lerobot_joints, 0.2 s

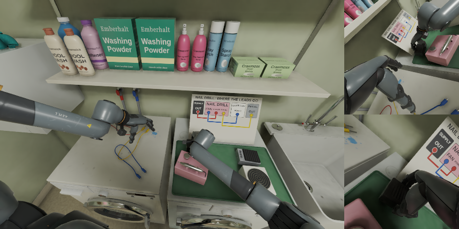R joints 40 15 -60 76 12 -59 55, 615 42 48, 0 0 -100, 97 23 0, 58, tips 16 11 124, 27 85 125, 6 86 125, -16 86 121. L joints -31 129 -3 130 41 -5 65, 472 293 217, 0 0 -100, -88 47 0, 96, tips 17 13 122, 29 -106 123, 6 -107 125, -18 -107 121. Torso joints 791. Base. Camera 131 28 703, 71 23 -66, 31 -95 0
{"right_j1.pos": 39.5, "right_j2.pos": 15.3, "right_j3.pos": -59.8, "right_j4.pos": 75.5, "right_j5.pos": 12.1, "right_j6.pos": -59.1, "right_j7.pos": 55.3, "right_grip.pos": 60, "right_thumb_x.pos": 16.4, "right_thumb_y.pos": 11.1, "right_thumb_z.pos": 123.8, "right_index_x.pos": 27.0, "right_index_y.pos": 84.9, "right_index_z.pos": 124.9, "right_middle_x.pos": 5.6, "right_middle_y.pos": 85.7, "right_middle_z.pos": 124.6, "right_ring_x.pos": -16.1, "right_ring_y.pos": 86.4, "right_ring_z.pos": 121.1, "left_j1.pos": -30.9, "left_j2.pos": 129.3, "left_j3.pos": -3.0, "left_j4.pos": 129.8, "left_j5.pos": 40.7, "left_j6.pos": -5.1, "left_j7.pos": 64.8, "left_grip.pos": 100, "left_thumb_x.pos": 16.9, "left_thumb_y.pos": 12.7, "left_thumb_z.pos": 121.9, "left_index_x.pos": 29.1, "left_index_y.pos": -106.0, "left_index_z.pos": 123.5, "left_middle_x.pos": 5.6, "left_middle_y.pos": -107.0, "left_middle_z.pos": 124.6, "left_ring_x.pos": -18.0, "left_ring_y.pos": -107.0, "left_ring_z.pos": 121.0, "t1.pos": 790.7, "forward.pos": 0.0, "left.pos": 0.0, "turn_left.pos": 0.0}

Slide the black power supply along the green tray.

{"right_j1.pos": 39.5, "right_j2.pos": 12.5, "right_j3.pos": -60.7, "right_j4.pos": 73.1, "right_j5.pos": 9.5, "right_j6.pos": -59.1, "right_j7.pos": 57.9, "right_grip.pos": 45, "right_thumb_x.pos": 19.5, "right_thumb_y.pos": 48.3, "right_thumb_z.pos": 114.8, "right_index_x.pos": 25.1, "right_index_y.pos": 62.3, "right_index_z.pos": 121.9, "right_middle_x.pos": 5.6, "right_middle_y.pos": 72.2, "right_middle_z.pos": 122.5, "right_ring_x.pos": -16.2, "right_ring_y.pos": 81.1, "right_ring_z.pos": 121.1, "left_j1.pos": -30.8, "left_j2.pos": 129.2, "left_j3.pos": -3.0, "left_j4.pos": 130.0, "left_j5.pos": 40.7, "left_j6.pos": -5.3, "left_j7.pos": 64.9, "left_grip.pos": 100, "left_thumb_x.pos": 16.9, "left_thumb_y.pos": 12.7, "left_thumb_z.pos": 121.9, "left_index_x.pos": 29.1, "left_index_y.pos": -106.0, "left_index_z.pos": 123.5, "left_middle_x.pos": 5.6, "left_middle_y.pos": -106.9, "left_middle_z.pos": 124.6, "left_ring_x.pos": -18.0, "left_ring_y.pos": -107.0, "left_ring_z.pos": 121.0, "t1.pos": 790.8, "forward.pos": 0.0, "left.pos": 0.0, "turn_left.pos": 0.0}
